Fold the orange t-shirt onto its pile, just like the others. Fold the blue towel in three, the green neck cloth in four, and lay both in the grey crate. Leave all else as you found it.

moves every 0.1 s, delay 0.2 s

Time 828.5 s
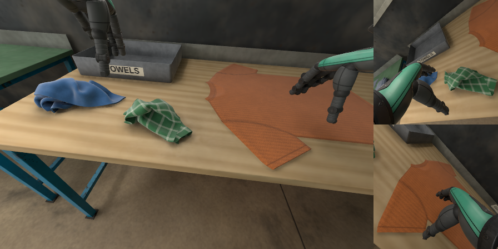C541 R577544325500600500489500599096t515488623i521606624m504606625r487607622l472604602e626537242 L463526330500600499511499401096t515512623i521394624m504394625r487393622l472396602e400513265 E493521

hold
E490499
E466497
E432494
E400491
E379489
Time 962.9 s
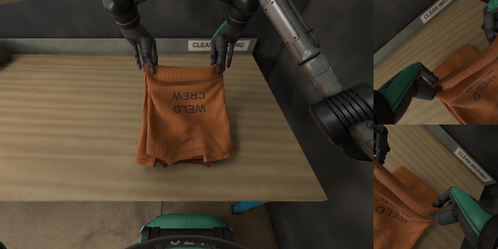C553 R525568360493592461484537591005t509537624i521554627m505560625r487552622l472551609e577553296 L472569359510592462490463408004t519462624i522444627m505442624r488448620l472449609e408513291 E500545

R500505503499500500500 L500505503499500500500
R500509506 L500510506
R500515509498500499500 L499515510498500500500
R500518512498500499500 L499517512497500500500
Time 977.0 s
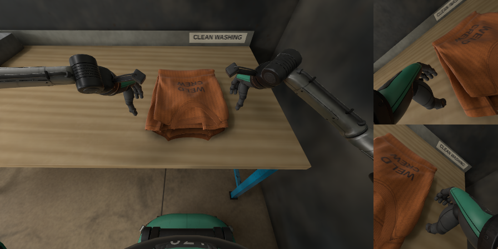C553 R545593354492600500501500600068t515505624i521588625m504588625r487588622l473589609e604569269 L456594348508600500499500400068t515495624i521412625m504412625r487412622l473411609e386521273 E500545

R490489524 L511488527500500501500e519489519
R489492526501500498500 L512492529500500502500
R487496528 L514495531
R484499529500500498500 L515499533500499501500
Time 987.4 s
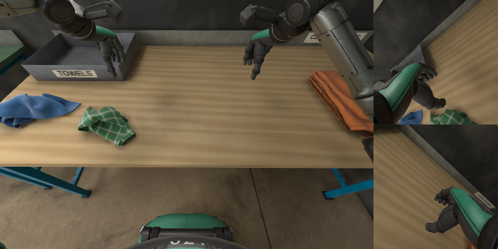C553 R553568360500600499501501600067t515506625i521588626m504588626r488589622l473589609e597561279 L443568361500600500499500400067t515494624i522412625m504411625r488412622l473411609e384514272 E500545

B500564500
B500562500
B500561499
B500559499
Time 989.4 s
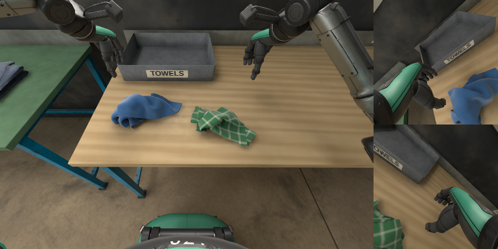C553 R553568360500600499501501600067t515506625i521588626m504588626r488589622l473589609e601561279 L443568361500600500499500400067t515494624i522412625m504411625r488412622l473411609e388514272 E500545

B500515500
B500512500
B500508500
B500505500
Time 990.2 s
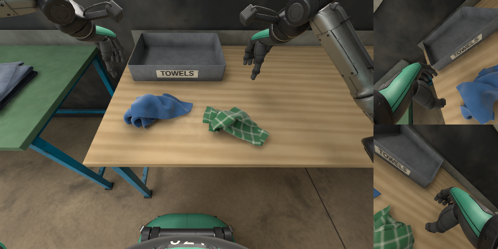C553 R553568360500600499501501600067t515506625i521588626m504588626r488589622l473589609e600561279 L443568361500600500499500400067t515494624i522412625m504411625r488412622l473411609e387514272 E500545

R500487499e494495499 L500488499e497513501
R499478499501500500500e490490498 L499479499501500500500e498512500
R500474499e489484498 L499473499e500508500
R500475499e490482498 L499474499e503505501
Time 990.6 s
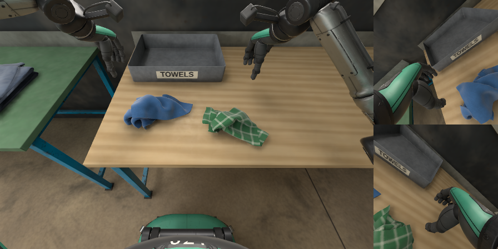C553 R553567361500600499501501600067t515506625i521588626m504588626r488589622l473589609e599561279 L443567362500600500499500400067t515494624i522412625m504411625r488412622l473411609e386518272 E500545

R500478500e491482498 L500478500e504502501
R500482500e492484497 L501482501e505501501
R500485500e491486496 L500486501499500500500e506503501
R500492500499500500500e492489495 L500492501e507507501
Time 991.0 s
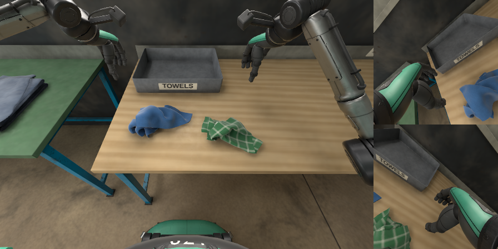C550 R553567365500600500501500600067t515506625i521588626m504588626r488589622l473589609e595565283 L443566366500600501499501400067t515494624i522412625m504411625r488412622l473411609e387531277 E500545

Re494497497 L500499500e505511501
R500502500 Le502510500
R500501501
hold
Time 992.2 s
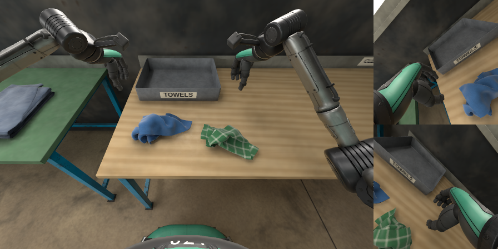C549 R545575368500600499483501599045t516516624i521576625m504576625r488577622l472578609e589571284 L443574362500600508496508400039t515480624i521427626m504426626r488426622l473422610e384544272 E500545

R476517501501484500500t500507499i500496500m500498500 L501512480507503499500t500496499i500504499m500503499l500501500
R476518500501483500500t500502500i500499500m500499500 L501513480508503499500t501486497i500509499m500506499
R476519500501482501500 L501514480508503499500t500498500i500501500m500501500
R476520501501481501500 L502515481508503499500t499507502i500496501m500499501
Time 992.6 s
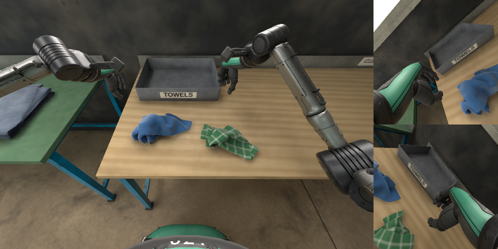C549 R537581369500600501463499593037t515521624i521572625m504573625r488574622l472576609e587573284 L444578355502598517493517402031t515475624i521430625m504429625r488429622l473425609e379544264 E500545

R476520501501481501500 L502516482508503499500
R477521501501481501500 L502516482508503499500
R477522501501481500500 L502517483508503499500
R477522500501481500500 L502517485509503499500
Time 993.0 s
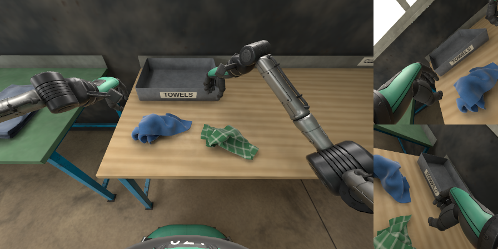C549 R526590369499600502438498579036t515521624i521572625m504573625r488574622l472575609e583575285 L444585348504595530489530405031t515476624i521430625m504429625r488429622l473426609e375543253 E500545

R479522501500481501500 L502517486509503499500
R481523501500481501500 L503517487508503499500
R481523501500482500500 L503517488508503499500
R482522500500483500500 L504517490509503498500
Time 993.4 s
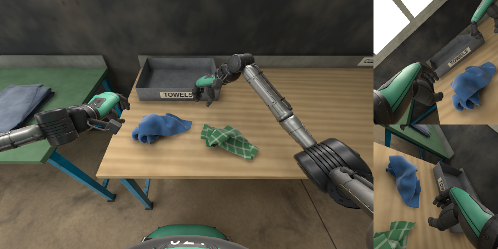C549 R516600370498600502418497558036t515521624i521572625m504573625r488574622l472575609e577575287 L445592341507591542486542411033t514478625i521429625m504429625r488429622l473426609e373542246 E500545

R484522500500483500500 L504517491509503498500
R486521500500484500500 L505517492509503498500
R487520500500485500500 L505516493508503498500
R488519500500486500500 L506515494507503499500
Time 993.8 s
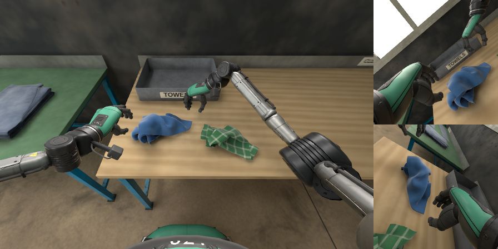C549 R508610370497600501406497534036t515521624i521572625m504573625r488574622l472575609e569574290 L447599337511584552483554417033t514478625i521429625m504429625r488429622l473426609e373543243 E500545

R489518501500487500500 L506513495507502499500
R491516501501489500500 L505512496506502499500
R493512500501491500500 L504510497505502499500
R496507500500494500500 L502505498
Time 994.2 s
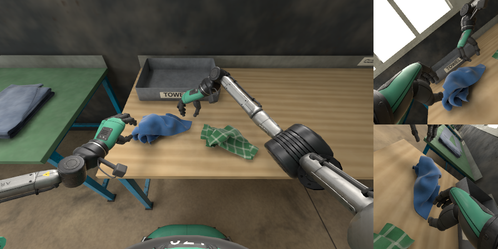C549 R503619371497600500401497513036t515521624i521572625m504573625r488574622l472575609e559571294 L450605334515577561481563425033t514478625i521429625m504429625r488429622l473426609e373547243 E500545

L501501499
L501500500
hold
hold
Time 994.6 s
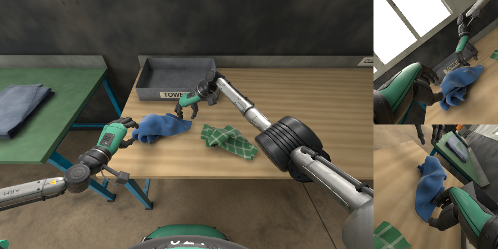C549 R500623371497600500400497504036t515521624i521572625m504573625r488574622l472575609e554568296 L451608333517575564480567428033t514478625i521429625m504429625r488429622l473426609e374550244 E500545

hold
hold
L499499500
hold
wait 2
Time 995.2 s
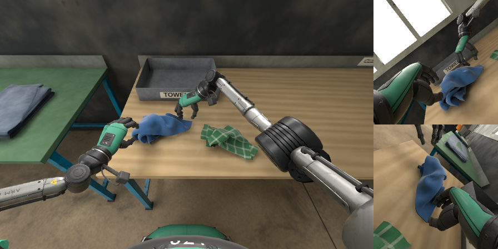C549 R501623371497600500400497504036t515521624i521572625m504573625r488574622l472575609e554568296 L451608334517575564480567428033t514478625i521429625m504429625r488429622l473426609e374550244 E500545

R500501500 L500504501
R500502500 L501509501
R500503500 L501512501
R500504500 L500512502e503506506
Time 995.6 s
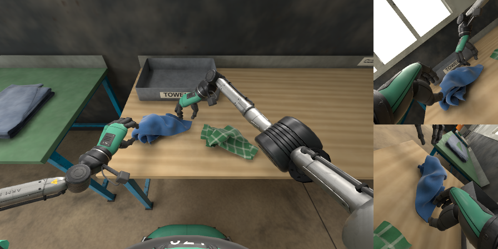C549 R501623371497600500400497504036t515521624i521572625m504573625r488574622l472575609e554568296 L451609334517575564480567428033t514478625i521429625m504429625r488429622l473426609e374550244 E500545

R500504499 L500513503
R500505499 L502512505501501499500
R500505499 L501511505
R499505499 L501508506500500500500
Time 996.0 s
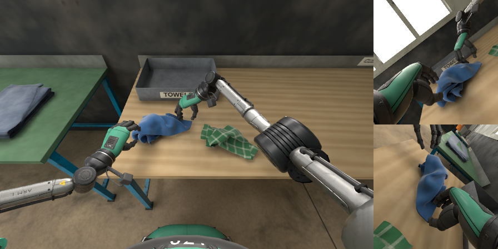C549 R501625371497600500400497504036t515521624i521572625m504573625r488574622l472575609e554568296 L451616335518574565480567429033t514478625i521429625m504429625r488429622l473426609e376554246 E500545

R499505499 L502506508
R500505499 L503504510
R500505499 L503502512
R499504499 L504501513
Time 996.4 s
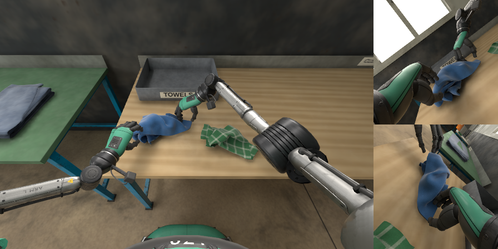C549 R500627370497600500400497504036t515521624i521572625m504573625r488574622l472575609e553568296 L452618338518574565480567429033t514478625i521429625m504429625r488429622l473426609e377557248 E500545

R499503500 L503501512
R500503500 L503500510
R500501500 L501500506
hold
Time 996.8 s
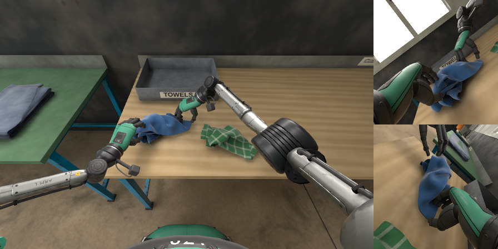C549 R500629370497600500400497504036t515521624i521572625m504573625r488574622l472575609e552568295 L453619344518574565480567429033t514478625i521429625m504429625r488429622l473426609e379560251 E500545

hold
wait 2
L500500499503500499500t501502500i500498500m500498500r500498500l500498500
L500500498505500499500t501503500i500496500m500496500r500496500l500497500
L499500498507500498500m500497500
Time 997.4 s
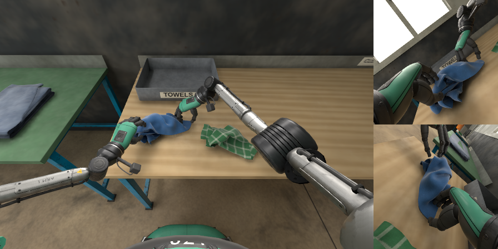C549 R500629370497600500400497504036t515521624i521572625m504573625r488574622l472575609e552568295 L454619345518573566481568430034t515478625i521429625m504428625r488428622l473426609e379561251 E500545

L498500498509500498500t500502500
L499501497509500498500
L499501497509500497500
L499501497509500497500
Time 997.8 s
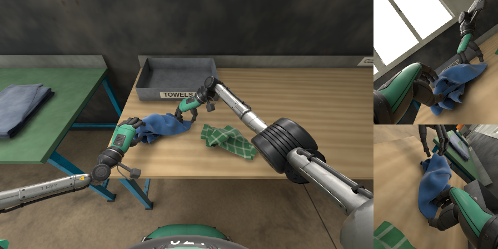C549 R500629370497600500400497504036t515521624i521572625m504573625r488574622l472575609e552568295 L453619344520565573482576437040t515480625i521425625m504426625r488425622l473423609e380563251 E500545

L499501497509500498500
L499500498508500498500
L500500498506500498500
L500500499504500499500
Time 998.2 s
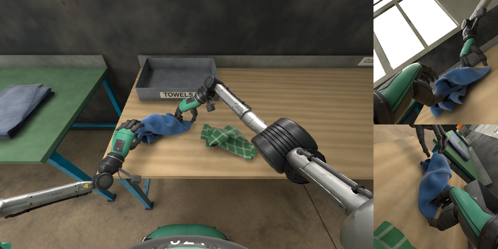C549 R500629370497600500400497504036t515521624i521572625m504573625r488574622l472575609e552568295 L453619343522554581485584448040t515481625i521425625m504426625r488425622l473423609e381566250 E500545

hold
hold
L502498502
L504497504
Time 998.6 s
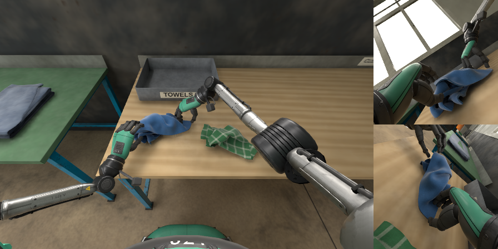C549 R500629370497600500400497504036t515521624i521572625m504573625r488574622l472575609e552568295 L453619343523550584487587452040t515481625i521425625m504426625r488425622l473423609e382568250 E500545

L506496506
L506495507
L505495506500499500500
L504497505
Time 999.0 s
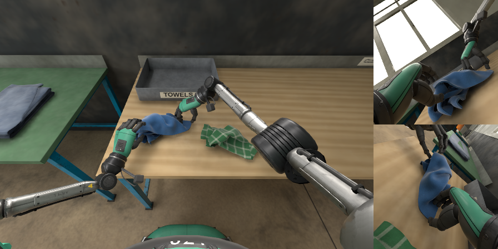C549 R500629370497600500400497504036t515521624i521572625m504573625r488574622l472575609e552568295 L455618345523550584487587452040t515481625i521425625m504426625r488425622l473423609e383568251 E500545

hold
L501499500
hold
hold
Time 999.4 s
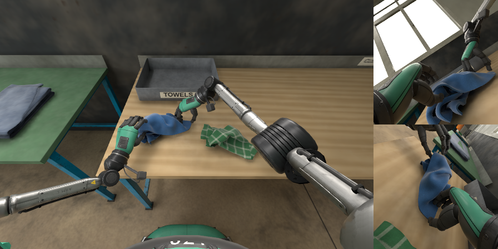C549 R500629370497600500400497504036t515521624i521572625m504573625r488574622l472575609e552568295 L456617347523550584487587452040t515481625i521425625m504426625r488425622l473423609e384569252 E500545

Lt500496500i500502500m500503500r500503500l500503500
Lt500494500i500505500m500505500r500505500l500505500
Lt500494500m500505500r500505500l500505500
Lt500495500i500505500m500505500r500505500l500505500
Lt500495500i500505500m500505500r500505500l500505500
Lt500495500i500505500m500505500r500505500l500505500
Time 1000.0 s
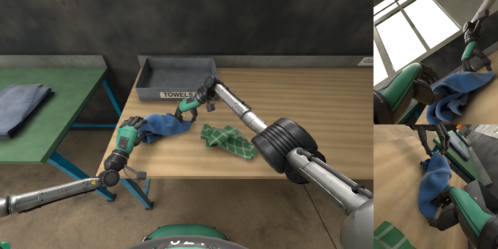C549 R500629370497600500400497504036t515521624i521572625m504573625r488574622l472575609e552568295 L456617347523550584487587452029t515475625i521430625m504431625r488430622l473428609e384569252 E500545

Lt500495500i500505500m500506500r500505500l500505500
Lt500495500i500505500m500506500r500505500l500505500
Lt500495500i500505500m500506500r500505500l500505500
Lt500495500i500505500m500506500r500506500l500505500
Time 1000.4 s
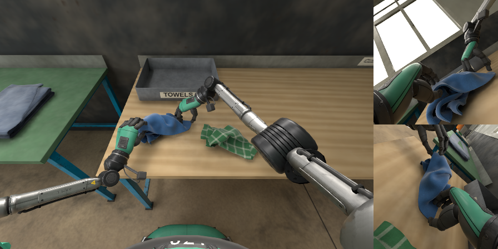C549 R500629370497600500400497504036t515521624i521572625m504573625r488574622l472575609e552568295 L456617346523550584487587452018t515470625i521436625m504437626r488436622l472434609e384569252 E500545

Lt499495500i500505500m500506500r500506500l500505500
Lt499494500i500505500m500506500r500506500l500505500
Lt500494500i500505500m500506500r500506500l500505500
Lt500493500i500506500m500507499r500506500l500505500
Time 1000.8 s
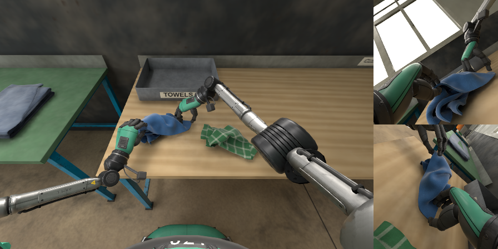C549 R500629370497600500400497504036t515521624i521572625m504573625r488574622l472575609e552568295 L456617347523550584487587452005t515464625i521442625m504444626r488443622l472441609e384569252 E500545

Lt500492499i500507499m500507498r500506500l500505500
Lt500496498i500508498l500505500
Lt501487496
Lt502472489i498514494m501510495
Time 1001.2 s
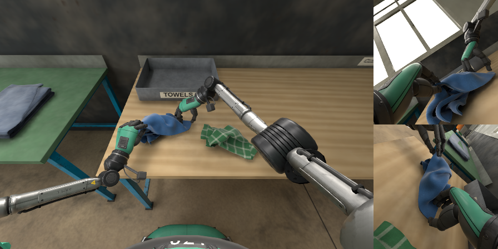C549 R500629370497600500400497504036t515521624i521572625m504573625r488574622l472575609e552568295 L456617347523550584487587452001t515462626i521445627m503447628r487450622l472447609e384569252 E500545

Lt504459481i497520491m502513493
Lt505456477i498522489m502514492
hold
Lt504458477
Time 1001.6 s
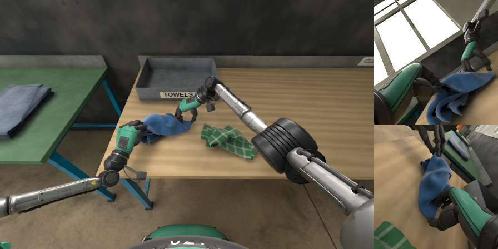C549 R500629370497600500400497504036t515521624i521572625m504573625r488574622l472575609e552568295 L456617347523550584487587452000t515461626i521447626m505447627r487452622l472451609e384569252 E500545

hold
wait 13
R500501500
R499503499
R499505499
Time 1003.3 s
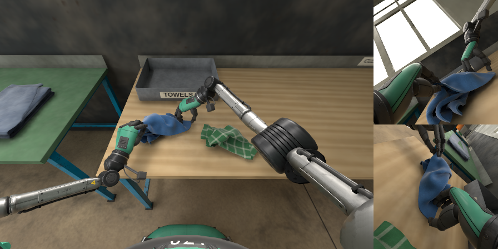C549 R500629370497600500400497504036t515521624i521572625m504573625r488574622l472575609e552568295 L456617347523550584487587452000t516459625i521446626m504448627r487452622l472451609e384569252 E500545

R499506499
R500505499i500501500m500501500
hold
hold
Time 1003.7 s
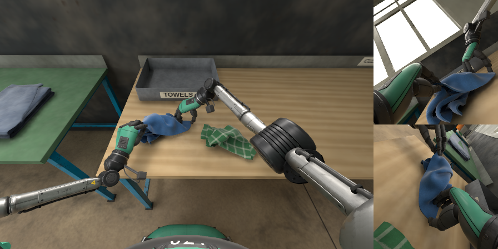C549 R500631370496600500400496504036t515521624i521572625m504572625r488574622l472575609e551568295 L456617347523550584487587452000t516459625i521446626m504448627r487452622l472451609e384569252 E500545

R500504500i501501500 L500500501
Ri501502500
hold
hold
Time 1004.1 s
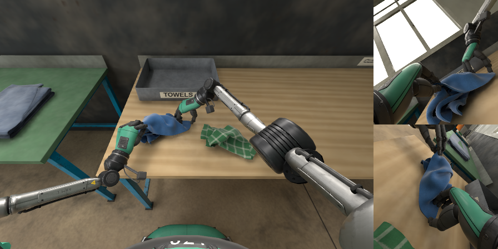C549 R500631370496600501400496504036t515521624i521572625m504572625r488574622l472575609e551568296 L456617347523550584487587452000t516459625i521446626m504448627r487453622l472451609e384569253 E500545

Rm500502501
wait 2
Rt500505500i500497500m500496500r500495500l500494500
R500503499i500496500m500495500
Rm500495500r500495500l500494500
Rt500504500i500496500m500495500r500495500l500495500
R501504499t500504500i500496500m500495500r500495500l500495500
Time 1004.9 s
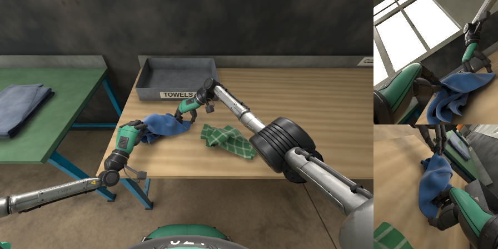C549 R499631370496600501400496504032t515523624i521571625m504570625r488570622l472571609e551568296 L456616347523550584487587452000t516459625i521446626m504448627r487453622l472451609e384569253 E500545

Rt500504500i500496500m500495500r500495500l500495500
Rt500505500i500496500m500495500r500495500l501495500
Rt500505500i500496500m500495500r500495500l501495500
Rt500505500i500496500m500495500r500495500l500495500
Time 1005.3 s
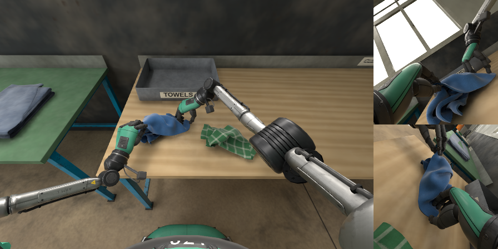C549 R499631370496600501400496504023t515527625i521566625m504564625r488564622l472564609e551568296 L456616347523550584487587452000t516459625i521446626m504448627r487453622l472451609e384569253 E500545

Rt500506500i500496500m500495500r500495500l500495500
Rt500506499i500496500m500495500r500494500l500495500
R501503499t500507499i500496500m500495500r500494500l500495500
Rt500506500i500496500m500495500r500494500l500495500
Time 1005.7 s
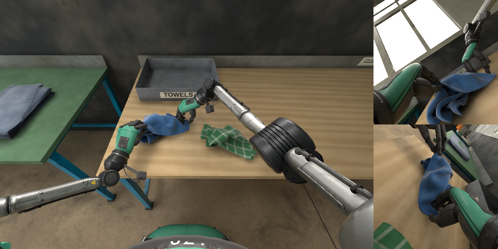C549 R499631370496600501400496504014t515531625i521561625m504559625r488557622l472558609e551568296 L456616347523550584487587452000t516459625i521446626m504448627r487453622l472451609e384569253 E500545

R501504499i500496500m500495500r500494500l500495500
Rt500506500i500495500m500495500l500496500
Rt500504499i500495500m500494499
R502504500t501503499i500494500m500499499
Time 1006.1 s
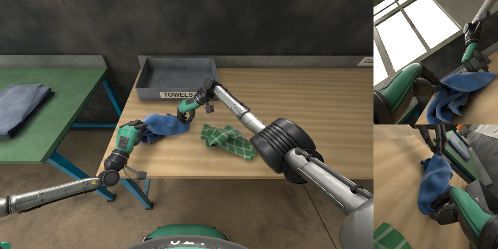C549 R499631370496600501400496504004t515536625i521557625m504554626r487550622l472551609e551568295 L456616347523550584487587452000t516459625i521446626m504448627r487453622l472451609e384569252 E500545

Ri500493499
Rt501506499i500497499m500498499
Rt502520494i499491496m500494498
Rt504533486i498484493m501491496
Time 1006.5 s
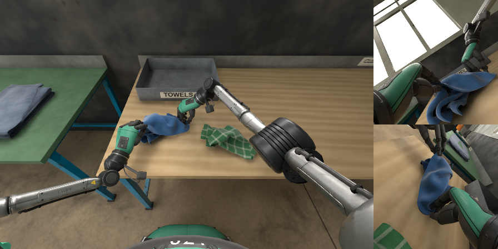C549 R499631371496600501400496504003t515535625i522553626m504553625r487547622l472549609e551568296 L456616347523550584487587452000t516459625i521446626m504448627r487453622l472451609e384569252 E500545

Rt506541478i497478489m501488494
R501504499
Ri497478489
hold
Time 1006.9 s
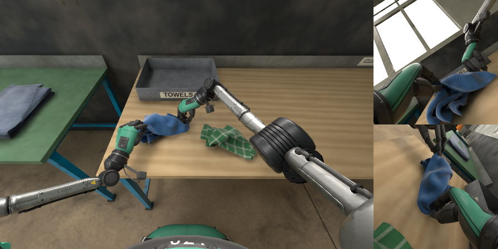C549 R499631371496600501400496504000t515538625i522553626m504552626r487547622l472549609e551568296 L456616347523550584487587452000t516459625i521446626m504448627r487453622l472451609e384569253 E500545

Rm501487494
hold
Rt505540479
Ri496477489
hold
